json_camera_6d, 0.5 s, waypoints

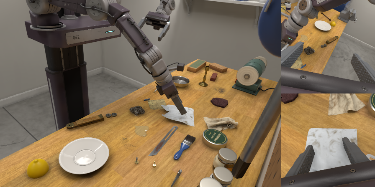R 170 54 847, 51 73 45, 6 49 -87, 66. L 35 -277 935, -42 76 -50, -91 -32 28, 110. Camera 1395, 6 -87 -49
{"right": {"position": [0.170, 0.054, 0.847], "rotation": [0.856, -0.473, -0.208, 0.061, 0.492, -0.868], "gripper": 0.066}, "left": {"position": [0.035, -0.277, 0.935], "rotation": [-0.048, -0.573, -0.818, -0.907, -0.319, 0.276], "gripper": 0.110}}

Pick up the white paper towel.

{"right": {"position": [0.171, 0.078, 0.860], "rotation": [0.851, -0.479, -0.213, 0.059, 0.492, -0.869], "gripper": 0.066}, "left": {"position": [0.035, -0.277, 0.935], "rotation": [-0.049, -0.573, -0.818, -0.907, -0.318, 0.277], "gripper": 0.110}}
